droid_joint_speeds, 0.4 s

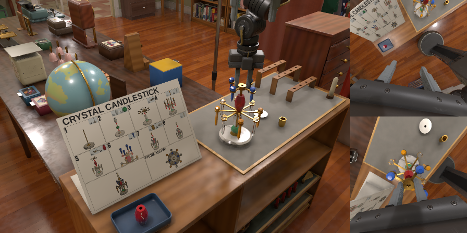R joints 105 -6 -117 77 -65 21 -131, 546 10 244, 0 0 -100, -81 -58 0, 28. L joints 161 35 -129 113 -80 53 98, 400 303 570, 0 0 -100, -82 -58 0, 62. Torso joints 838. Camera 132 850 728, 54 -63 -56, -76 -65 -1

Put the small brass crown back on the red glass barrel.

[-0.09, -0.01, -0.04, -0.03, 0.05, -0.07, -0.01, 0.81, 0.00, 0.00, 0.00, 0.00, 0.00, 0.00, 0.00, 0.43, 0.000]
